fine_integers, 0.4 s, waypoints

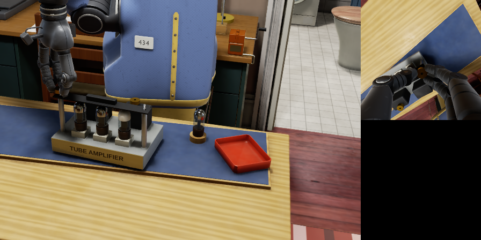R 620 -236 191, 0 1 -100, -78 -62 0, 14, tips 0 -19 176, 15 18 177, -15 17 177. Camera 1725 33 725, -87 3 -49, 1 100 5
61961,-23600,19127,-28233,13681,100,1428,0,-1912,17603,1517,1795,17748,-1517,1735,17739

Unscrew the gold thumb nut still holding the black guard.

61730,-23550,19353,-31272,1944,36,27,0,-582,17047,1517,956,17449,-1517,948,17439
